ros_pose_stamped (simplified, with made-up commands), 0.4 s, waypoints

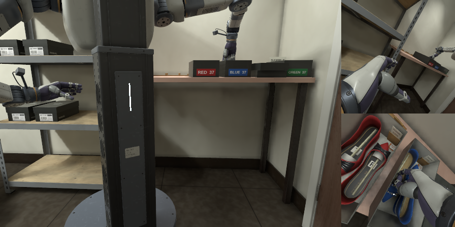R 189 -742 893, -35 22 -91, 77 -49 -41, 0, tips 33 78 95, 29 110 121, 5 40 64, -10 37 59, -22 37 55. L 237 123 764, -30 -93 -23, -87 36 -34, 96, tips 15 12 123, 21 -106 124, 4 -106 125, -13 -107 122, -28 -104 102. Base. Camera -727 171 854, 85 -47 -21, -49 -87 0
right_pose: {position: {x: 0.1894, y: -0.7421, z: 0.8927}, orientation: {x: -0.856, y: -0.472, z: 0.101, w: 0.184}}
right_gripper: {position: 0.0000}
right_thumb: {thumb_x: 0.0332, thumb_y: 0.0779, thumb_z: 0.0948}
right_index: {index_x: 0.0288, index_y: 0.1101, index_z: 0.1210}
right_middle: {middle_x: 0.0053, middle_y: 0.0401, middle_z: 0.0642}
right_ring: {ring_x: -0.0100, ring_y: 0.0373, ring_z: 0.0586}
right_little: {little_x: -0.0223, little_y: 0.0373, little_z: 0.0547}
left_pose: {position: {x: 0.2374, y: 0.1226, z: 0.7644}, orientation: {x: 0.343, y: -0.707, z: 0.447, w: 0.428}}
left_gripper: {position: 0.0960}
left_thumb: {thumb_x: 0.0150, thumb_y: 0.0120, thumb_z: 0.1231}
left_index: {index_x: 0.0211, index_y: -0.1057, index_z: 0.1242}
left_middle: {middle_x: 0.0040, middle_y: -0.1062, middle_z: 0.1253}
left_ring: {ring_x: -0.0125, ring_y: -0.1069, ring_z: 0.1215}
left_little: {little_x: -0.0281, little_y: -0.1044, little_z: 0.1022}
base: {forward: 0.0000, left: 0.0000, turn_left: 0.000}

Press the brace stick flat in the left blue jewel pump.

right_pose: {position: {x: 0.1888, y: -0.7427, z: 0.8713}, orientation: {x: -0.856, y: -0.472, z: 0.101, w: 0.183}}
right_thumb: {thumb_x: 0.0331, thumb_y: 0.0778, thumb_z: 0.0947}
right_index: {index_x: 0.0288, index_y: 0.1099, index_z: 0.1210}
right_middle: {middle_x: 0.0053, middle_y: 0.0401, middle_z: 0.0641}
right_ring: {ring_x: -0.0101, ring_y: 0.0376, ring_z: 0.0589}
right_little: {little_x: -0.0218, little_y: 0.0373, little_z: 0.0548}
left_pose: {position: {x: 0.2373, y: 0.1225, z: 0.7644}, orientation: {x: 0.343, y: -0.707, z: 0.447, w: 0.428}}
